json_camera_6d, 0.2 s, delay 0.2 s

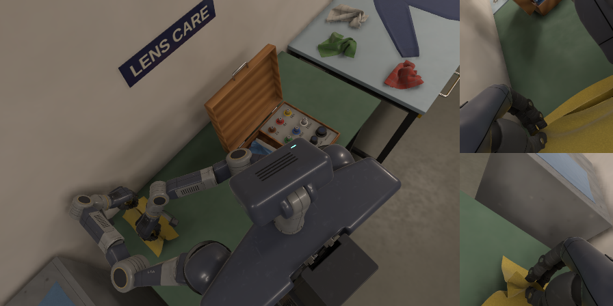R -293 322 1180, 11 48 87, -72 64 -27, 0, tips 15 39 123, 23 51 125, 6 52 124, -11 43 56, -22 42 51. L -405 218 1247, 11 47 87, -67 68 -28, 0, tips 15 -41 123, 23 -55 125, 6 -55 124, -10 -43 56, -22 -42 51. Base. Camera 1224, -11 -47 -87
{"right": {"position": [-0.293, 0.322, 1.180], "rotation": [0.687, 0.598, -0.414, -0.719, 0.641, -0.267], "gripper": 0.000, "thumb": [0.015, 0.039, 0.123], "index": [0.023, 0.051, 0.125], "middle": [0.006, 0.052, 0.124], "ring": [-0.011, 0.043, 0.056], "little": [-0.022, 0.042, 0.051]}, "left": {"position": [-0.405, 0.218, 1.247], "rotation": [0.731, 0.557, -0.395, -0.673, 0.683, -0.283], "gripper": 0.000, "thumb": [0.015, -0.041, 0.123], "index": [0.023, -0.055, 0.125], "middle": [0.006, -0.055, 0.124], "ring": [-0.010, -0.043, 0.056], "little": [-0.022, -0.042, 0.051]}, "base": [0.000, 0.000, 0.000]}

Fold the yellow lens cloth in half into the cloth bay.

{"right": {"position": [-0.287, 0.310, 1.158], "rotation": [0.696, 0.593, -0.405, -0.710, 0.650, -0.270], "gripper": 0.000, "thumb": [0.016, 0.046, 0.121], "index": [0.022, 0.046, 0.123], "middle": [0.006, 0.049, 0.123], "ring": [-0.010, 0.043, 0.056], "little": [-0.021, 0.041, 0.052]}, "left": {"position": [-0.401, 0.208, 1.227], "rotation": [0.732, 0.559, -0.389, -0.674, 0.680, -0.290], "gripper": 0.000, "thumb": [0.016, -0.043, 0.122], "index": [0.023, -0.053, 0.124], "middle": [0.006, -0.054, 0.124], "ring": [-0.011, -0.043, 0.055], "little": [-0.021, -0.042, 0.051]}, "base": [0.000, 0.000, 0.000]}
